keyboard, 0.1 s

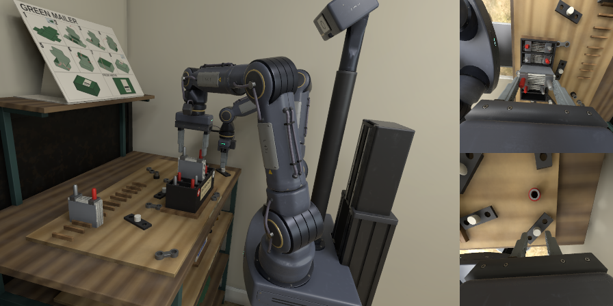R 10 390 1132, 0 100 0, 18 0 98, 36. L -98 249 829, 0 100 0, -98 0 22, 69. Base. Camera 449, 3 29 96, 100 -10 0

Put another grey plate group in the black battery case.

L> f12 x10
